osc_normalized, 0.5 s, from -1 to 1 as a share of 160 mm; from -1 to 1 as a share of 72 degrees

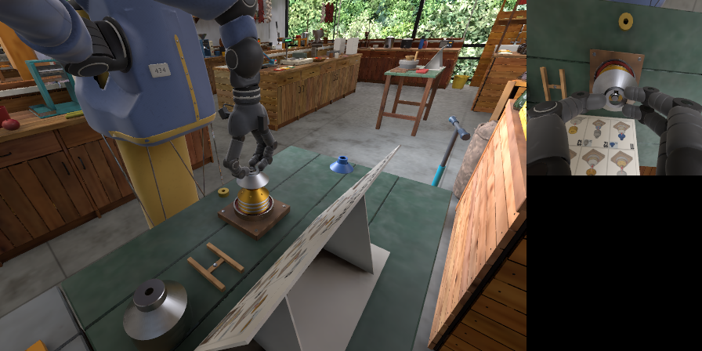R 628 -149 147, -1 0 -100, 1 100 0, 24, tips 0 -23 158, 15 23 159, -15 23 160. Base. Camera 977 -547 452, -53 67 -52, 80 60 -3

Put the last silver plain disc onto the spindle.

[-0.002, -0.003, -0.031, 0.000, 0.000, 0.000, 0.88, 0.000, 0.000, 0.000, 0.000, 0.000, 0.000, 0.000, 0.000, 0.000, 0.000, 0.000, 0.000]
